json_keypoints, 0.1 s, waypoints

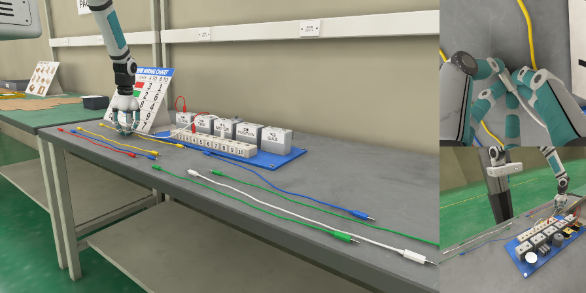R 598 294 22, -2 8 -100, 21 -97 -8, 24, tips 0 -29 147, 11 -3 147, 8 11 147, -10 13 146, -14 -4 148. Camera -80 -672 302, 77 57 -29, 59 -80 2
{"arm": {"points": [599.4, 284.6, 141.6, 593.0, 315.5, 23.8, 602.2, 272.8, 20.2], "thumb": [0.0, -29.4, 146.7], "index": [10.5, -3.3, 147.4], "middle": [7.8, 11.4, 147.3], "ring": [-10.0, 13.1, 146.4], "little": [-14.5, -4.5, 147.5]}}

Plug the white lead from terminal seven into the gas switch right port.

{"arm": {"points": [599.6, 283.7, 181.5, 594.6, 307.0, 63.2, 600.4, 281.4, 60.8], "thumb": [0.0, -10.3, 137.7], "index": [-14.0, 4.7, 127.7], "middle": [-8.3, -11.2, 128.7], "ring": [5.2, -7.2, 130.7], "little": [14.3, 4.9, 127.9]}}
